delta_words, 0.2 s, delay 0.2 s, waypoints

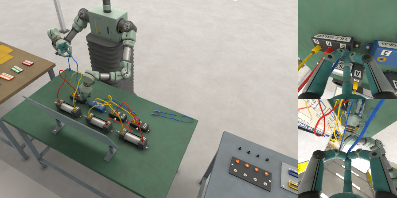R -539 903 1304, 62 35 -70, 75 0 67, 4, tips 0 -11 132, 9 5 133, -6 6 132. L -450 1178 1138, -34 94 -4, 94 34 6, 0, tips 0 5 145, 8 1 147, -3 -4 147. Base. Camera 1234, 4 71 70, 100 -6 0

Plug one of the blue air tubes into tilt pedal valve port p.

R right 0 tipaway 0 close 4t500504497i495497496m503497497 L right 0 tipaway 0 open 35t500479482i465513468m531517469 B500500500
